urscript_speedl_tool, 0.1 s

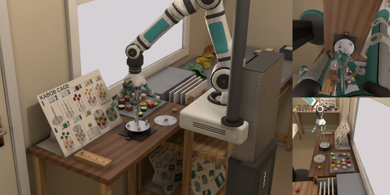R -52 862 1891, -1 100 -1, -19 1 98, 0, tips 0 -7 147, 107 -35 135, 4 5 148, -6 8 147, -108 -35 134. Base. Camera 1918, 0 41 91, 100 0 0

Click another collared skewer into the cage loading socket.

speedl(in_tool([-0.031, 0.021, 0.171, -0.04, -0.01, 0.10]), a=5)
rq_move(255)
set_thumb([0.000, 0.000, 0.000])
set_index([0.000, 0.000, 0.000])
set_middle([0.000, 0.000, 0.000])
set_ring([0.000, 0.000, 0.000])
set_little([0.000, 0.000, 0.000])
set_base([0.000, 0.000, 0.00])
